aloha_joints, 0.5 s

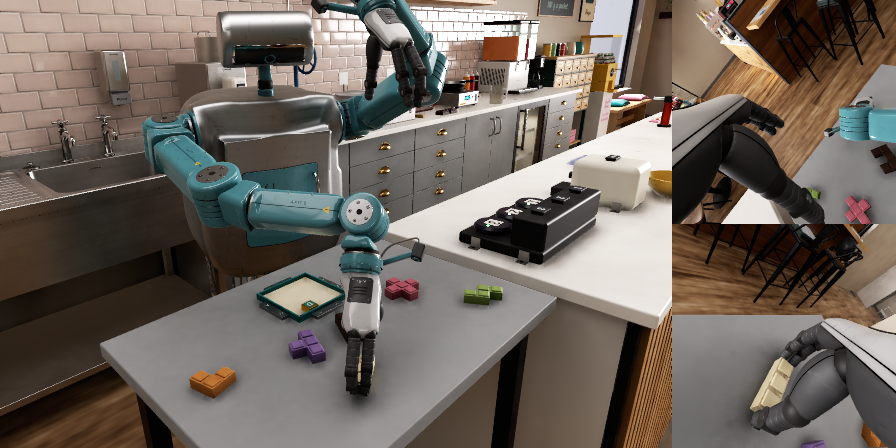R joints 87 2 -76 43 36 -85 82, 690 -122 21, 0 0 -100, 75 -66 0, 71, tips 15 4 125, 21 89 125, 4 90 125. L joints 119 6 -55 74 62 -115 56, 524 36 387, 0 0 -100, -100 0 0, 96, tips 15 12 123, 21 -106 124, 4 -106 125. Torso joints 280. Camera 1190 -451 470, -81 46 -35, 50 86 -2
[2.074, 0.111, -0.960, 1.289, 1.090, -2.008, 0.980, 1.00, 0.015, 0.012, 0.123, 0.021, -0.106, 0.124, 0.004, -0.106, 0.125, 1.517, 0.027, -1.331, 0.743, 0.627, -1.482, 1.439, 0.73, 0.015, 0.004, 0.125, 0.021, 0.089, 0.125, 0.004, 0.090, 0.125, 0.280]

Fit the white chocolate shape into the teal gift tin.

[2.074, 0.111, -0.960, 1.289, 1.090, -2.008, 0.980, 1.00, 0.015, 0.012, 0.123, 0.021, -0.106, 0.124, 0.004, -0.106, 0.125, 1.517, 0.028, -1.330, 0.744, 0.627, -1.482, 1.439, 0.55, 0.015, 0.013, 0.125, 0.021, 0.084, 0.125, 0.004, 0.086, 0.125, 0.280]
